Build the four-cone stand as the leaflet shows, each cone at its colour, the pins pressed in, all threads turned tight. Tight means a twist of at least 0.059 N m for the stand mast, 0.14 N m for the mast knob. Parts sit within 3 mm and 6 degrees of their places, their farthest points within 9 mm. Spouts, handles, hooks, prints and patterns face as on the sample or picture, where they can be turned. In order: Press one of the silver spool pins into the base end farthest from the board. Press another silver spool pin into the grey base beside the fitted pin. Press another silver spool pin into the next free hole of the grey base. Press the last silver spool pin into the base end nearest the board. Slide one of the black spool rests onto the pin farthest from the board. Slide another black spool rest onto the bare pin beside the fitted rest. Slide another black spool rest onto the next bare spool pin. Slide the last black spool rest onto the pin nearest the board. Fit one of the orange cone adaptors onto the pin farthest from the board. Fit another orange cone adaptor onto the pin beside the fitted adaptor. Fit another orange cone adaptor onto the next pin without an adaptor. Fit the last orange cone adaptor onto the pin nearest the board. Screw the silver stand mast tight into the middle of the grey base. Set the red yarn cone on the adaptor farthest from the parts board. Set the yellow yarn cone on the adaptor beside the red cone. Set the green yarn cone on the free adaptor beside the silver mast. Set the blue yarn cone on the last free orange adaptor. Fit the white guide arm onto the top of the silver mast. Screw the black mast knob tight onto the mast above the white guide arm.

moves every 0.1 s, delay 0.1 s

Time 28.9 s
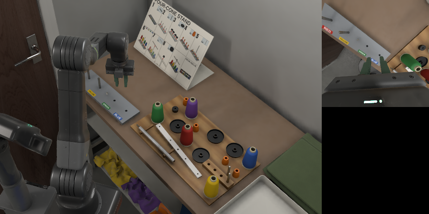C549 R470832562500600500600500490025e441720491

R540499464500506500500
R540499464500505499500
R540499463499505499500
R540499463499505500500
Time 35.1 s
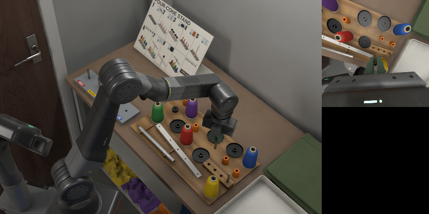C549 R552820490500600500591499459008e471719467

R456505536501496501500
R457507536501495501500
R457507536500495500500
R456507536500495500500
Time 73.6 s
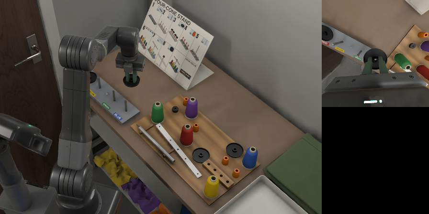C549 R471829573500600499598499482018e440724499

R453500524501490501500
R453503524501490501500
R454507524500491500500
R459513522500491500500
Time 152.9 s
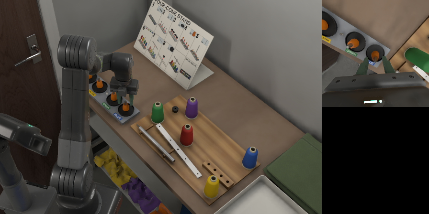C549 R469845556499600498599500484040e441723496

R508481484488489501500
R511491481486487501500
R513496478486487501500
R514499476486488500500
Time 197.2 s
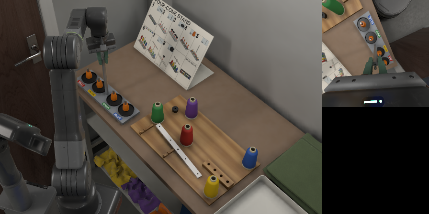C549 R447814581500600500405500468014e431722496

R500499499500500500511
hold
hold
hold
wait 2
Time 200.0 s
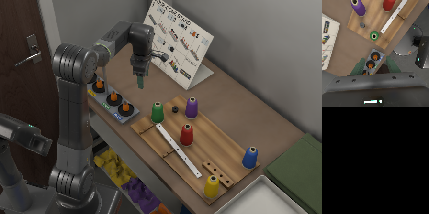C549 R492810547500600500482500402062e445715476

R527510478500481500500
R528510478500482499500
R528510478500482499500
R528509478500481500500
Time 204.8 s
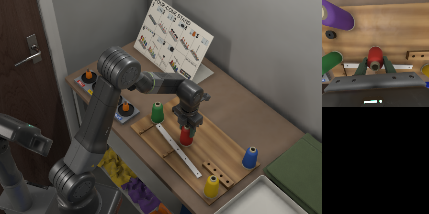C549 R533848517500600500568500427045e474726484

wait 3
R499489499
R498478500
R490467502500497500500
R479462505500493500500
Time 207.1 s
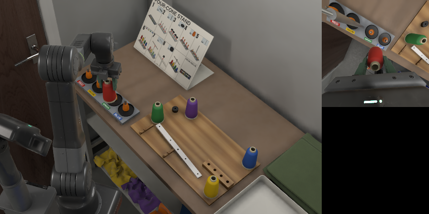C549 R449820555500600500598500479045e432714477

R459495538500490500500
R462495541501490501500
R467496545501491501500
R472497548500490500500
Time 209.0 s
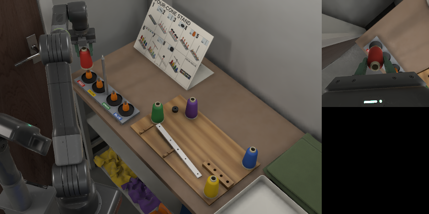C549 R424826605500600500599500514045e421738517

R501499498
hold
hold
R500502499
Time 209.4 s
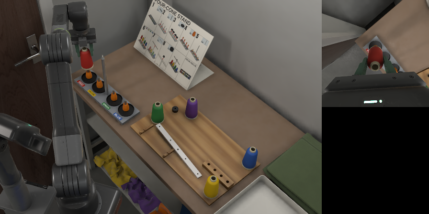C549 R424826605500600500599500514045e421738517

R500506499
R501509499
R501508499
R501507499
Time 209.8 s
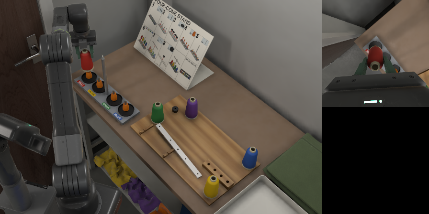C549 R424829605500600500599500514045e421739518

R500508499
R500512499
R500515499
R501518499
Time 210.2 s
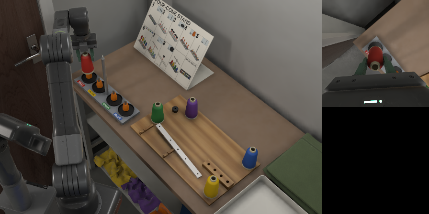C549 R424835605500600500599500514045e420740520

R501518499
R501518499
R500516498
R500513499
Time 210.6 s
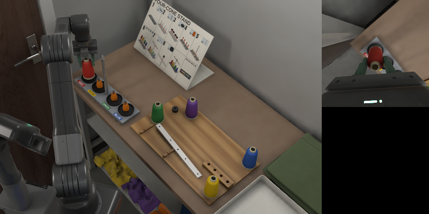C549 R424843605500600500599500514045e420743522

R500509499
R501504499
hold
hold
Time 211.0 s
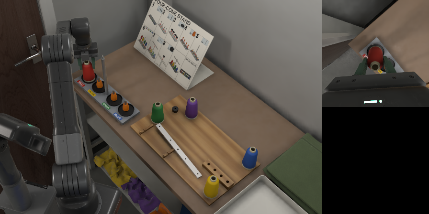C549 R424846605500600500599500514045e420744523

R500499499500500500517
hold
hold
hold
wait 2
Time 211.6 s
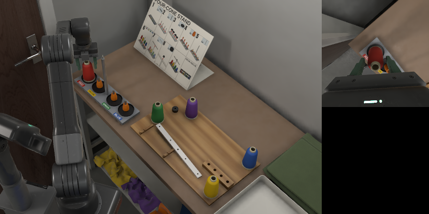C549 R424846605500600500599500514062e420744523

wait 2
R501490499
R501479499
R501465499501501500500
R501455498501503500500
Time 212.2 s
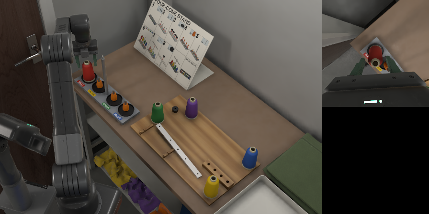C549 R424838605500600500599500513062e420741520

R502448496501506500500
R505446494501509500500
R510448489501510500500
R515451483501510500500
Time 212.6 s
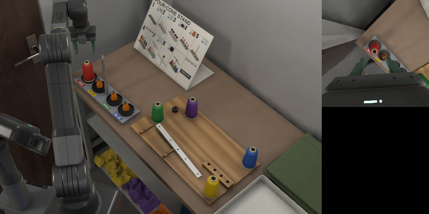C549 R426815603500600502600500502062e422733512

R521457476501509500500
R526463469501509500500
R531473464501510500500
R534481461501510500500
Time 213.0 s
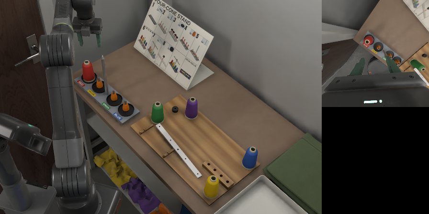C549 R437800591500600504599500487062e427723498

R535489459501509500500
R535494458501509500500
R536497458501510499500
R536498458501510499500
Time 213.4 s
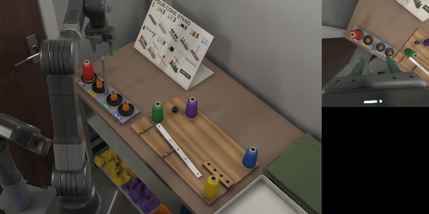C549 R452797573501600506596500473062e432716482

R536498458501510499500
R536498458501510499500
R536498458501509499500
R536499458501509499500
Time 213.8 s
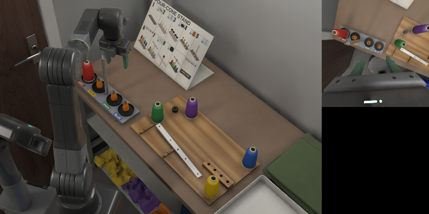C549 R468796556503600507592500460062e435712468

R536499458501510499500
R536498458501510499500
R535498458500510499500
R535499459500509499500
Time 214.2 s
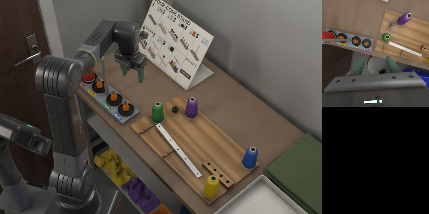C549 R484796537505600508585501447062e436710457

R536499459501509499500
R536499458501510499500
R536498458500510498500
R536498459500510498500
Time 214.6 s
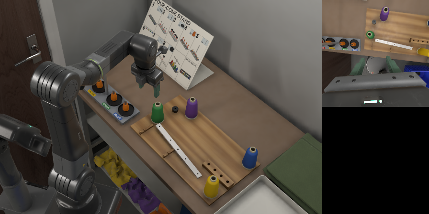C549 R499795520507599509576500435062e435709450

R536499459501510499500
R536499459501509499500
R536499459500509498500
R536499459500510498500
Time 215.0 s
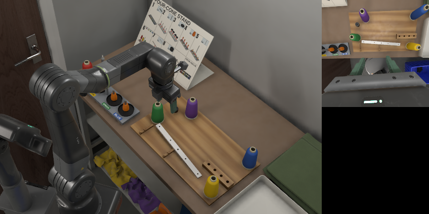C549 R515795502510599510566501425062e435709448

R536499459500510499500
R537499459500510499500
R537500459500510498500
R536502458500509498500
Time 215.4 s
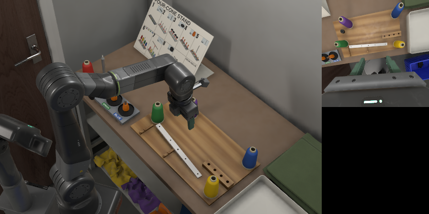C549 R530795484513599509554501416062e440709449

R536506459500509498500
R535513461500510498500
R532522464500510499500
R529531468500510499500
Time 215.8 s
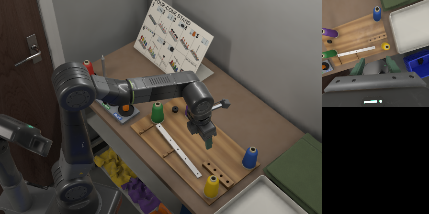C549 R545801467515599508542501409062e450711450

R523540475500510498500
R517546481500509498500
R510548489500509498500
R505547494500508498500
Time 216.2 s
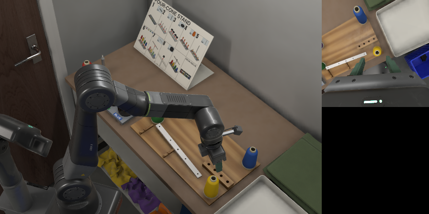C549 R553820458518598506528501404062e463714452

R501537498500505499500
R500525499
R499512500
hold
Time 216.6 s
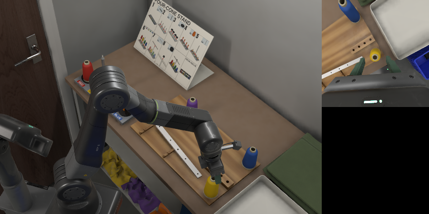C549 R554832457519598505524500403062e470716453

hold
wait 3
R499500501
R498500502
hold
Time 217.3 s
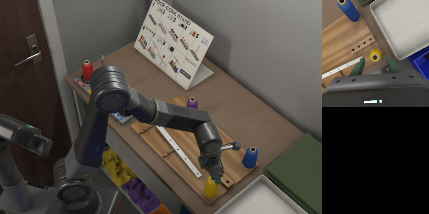C549 R554832457519598505524500403062e470716454

hold
hold
R499506500
R499514500
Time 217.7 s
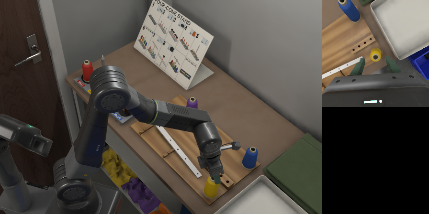C549 R554833458519598505524500403062e470717454

R499522500
R499526500
R499525500
R499520500
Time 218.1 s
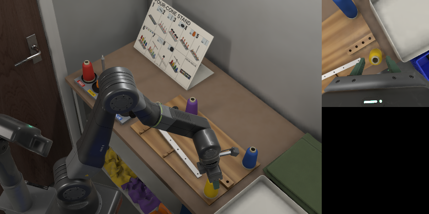C549 R554843458519598505524500403062e477720455

R498515500
R498510500
R499505500
hold
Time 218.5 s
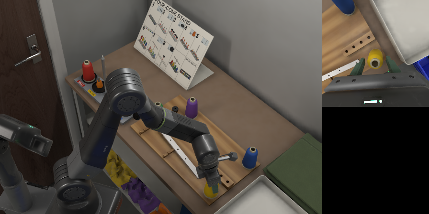C549 R553848458519598505524500403062e480721456

hold
hold
R500499500500500500479
hold
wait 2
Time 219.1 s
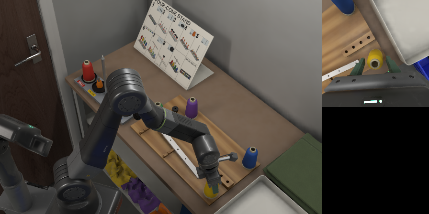C549 R554848457519598505524500403054e480721456

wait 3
R499499500500500500494
hold
hold
R499490500
R497480502
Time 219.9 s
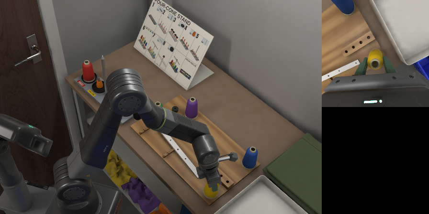C549 R553848457519598505524500403045e479721456

R488473510500502499500
R478472519500504500500
R468478527500506500500
R462486533500506500500
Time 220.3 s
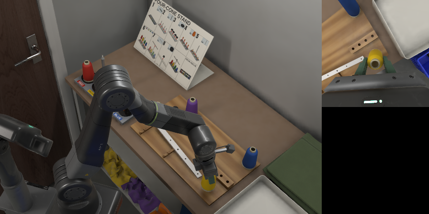C549 R547837463520598504520500402045e466715456

R459491536500506500500
R458493536500506500500
R458494536501506500500
R458493536501506501500
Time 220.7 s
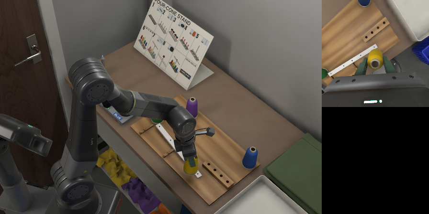C549 R530833478520598502511499401045e452712458

R458493536500507501500
R459493536500507500500
R458494536501506500500
R458494536501506501500
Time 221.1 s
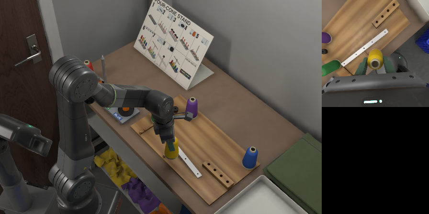C549 R512830494521598499501499400045e442710457

R458493536501507501500
R459493537500507501500
R460494538500507501500
R460494538501507501500
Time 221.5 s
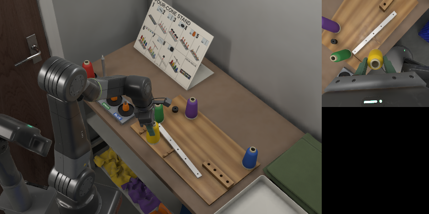C549 R495827509520598497491499400045e438710458

R459494538501507501500
R459494537500508501500
R459495537500508501500
R459495537501508500500
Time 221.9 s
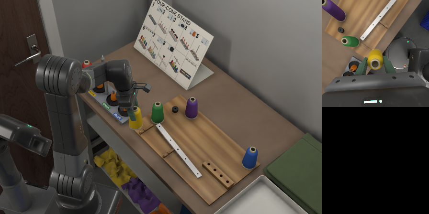C549 R477825525520598495479499402045e435711463

R458494537500508500500
R458494536500507501500
R458495536500507501500
R458495536500508501500
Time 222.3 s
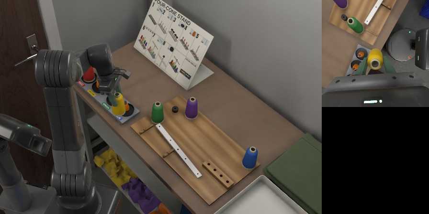C549 R459823540520598493469500405045e431713472

R459496537500509501500
R462496539501508501500
R466496542501508500500
R472496545500508500500
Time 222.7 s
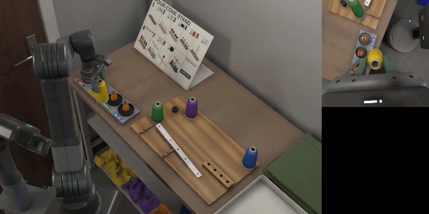C549 R442821557518598491457500410045e425717485

R481497549500508501500
R491498551500509501500
R501502550501508500500
R507507545501507500500
